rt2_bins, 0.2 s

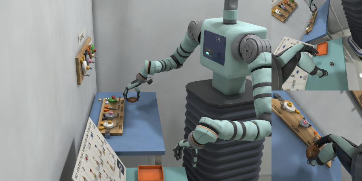R 379 -305 920, -1 -1 -100, 95 -31 -1, 45, tips 13 9 105, 20 66 105, 5 67 105. L 393 366 934, 0 1 -100, -37 93 1, 61, tips 13 -2 105, 20 -76 106, 6 -76 106. Base. Camera 919 1298 1639, -31 -88 -37, -94 33 -1

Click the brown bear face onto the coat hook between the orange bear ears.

0 147 123 128 129 128 193 160 128 128 128 128 128 128 128 128 128 128 128 128 128 128 128 61 128 128 128 128 128 128 128 128 128 128 128 128
